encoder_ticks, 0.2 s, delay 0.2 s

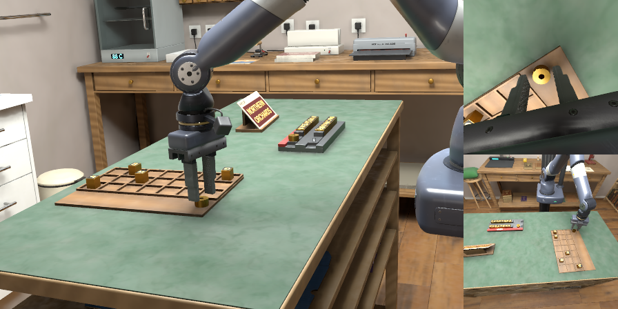R joints -23 53 73 0 54 33, 542 211 895, 0 0 -100, 17 98 0, 37. Torso joints 541. Base. Camera 13 1096 1243, 45 -86 -26, -89 -45 -6
1781,2647,2883,2051,2663,2427,37,541,0,0,2048

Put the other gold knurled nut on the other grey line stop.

1782,2656,2883,2051,2654,2426,37,541,0,0,2048
